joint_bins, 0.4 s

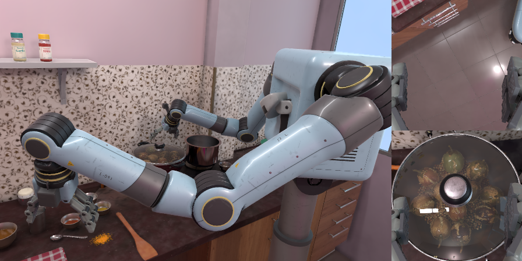R joints 11 31 100 -3 -89 -123, 490 -529 307, 34 -55 -77, -85 -53 1, 104. L joints 48 8 69 22 -111 98, 612 249 382, 10 -25 -96, -99 -8 -8, 104. Torso joints 688. Camera 341 759 782, -1 -95 -32, -100 -1 6

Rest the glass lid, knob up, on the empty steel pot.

129 127 121 127 134 128 199 128 128 128 128 128 128 255 128
